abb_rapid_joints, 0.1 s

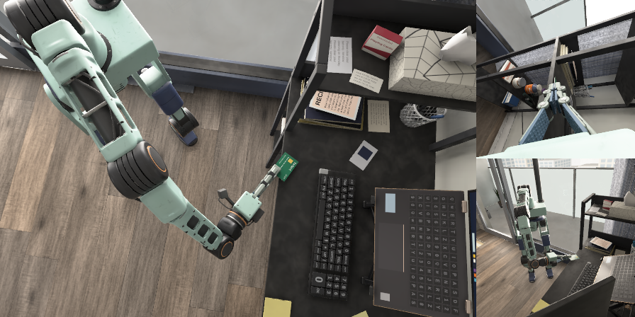R joints 6 93 9 56 60 82 -58, 533 252 20, -25 94 -25, -7 24 97, 0. Torso joints 392. Camera 584 70 986, -15 12 -98, 60 80 0
MoveAbsJ [5.5,92.7,8.6,55.5,60.0,81.9,-57.8], vmax, fine, tool0;
g_MoveTo 0.0;
Set_torso [392.3];

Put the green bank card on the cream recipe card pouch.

MoveAbsJ [5.2,92.0,8.8,55.9,60.1,81.6,-57.3], vmax, fine, tool0;
